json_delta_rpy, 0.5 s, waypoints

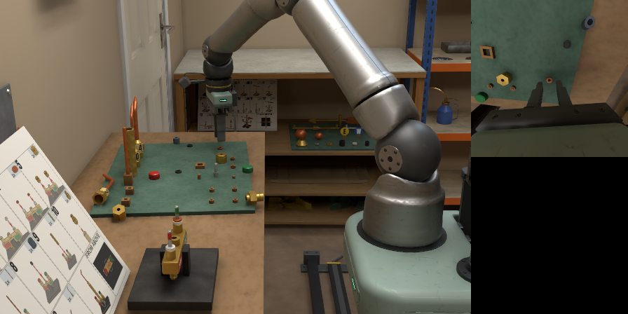R 419 -461 48, 0 0 -100, 27 -96 0, 26. Base. Camera 291 1065 549, 5 -94 -35, -100 -5 -2

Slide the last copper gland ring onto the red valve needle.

{"arm": {"position": {"x": -0.1, "y": 0.7, "z": -26.3}, "rotation": {"roll": -0.2, "pitch": -0.1, "yaw": 0.0}}}
